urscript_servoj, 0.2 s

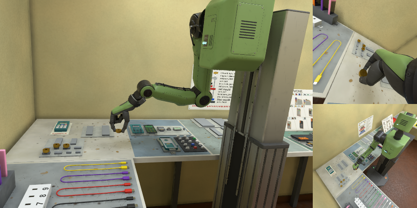R joints -17 17 120 -67 27, 396 -252 107, 3 -1 -100, 96 -28 3, 12, tips 15 27 125, 15 64 125, 6 44 64, -10 42 57. Torso joints 825. Base. Camera 502 765 478, -25 -94 -23, -97 24 7
servoj([-0.2912, 0.2965, 2.0936, -1.1710, 0.4677])
rq_move(224)
set_thumb([0.015, 0.027, 0.125])
set_index([0.015, 0.064, 0.125])
set_middle([0.006, 0.044, 0.064])
set_ring([-0.010, 0.042, 0.057])
set_torso([0.825])
set_base([0.000, 0.000, 0.0000])

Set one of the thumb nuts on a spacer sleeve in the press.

servoj([-0.4197, 0.3150, 2.2104, -1.1532, 0.4704])
rq_move(255)
set_thumb([0.015, 0.035, 0.122])
set_index([0.016, 0.057, 0.123])
set_ring([-0.010, 0.041, 0.058])
set_base([0.000, 0.000, 0.0001])
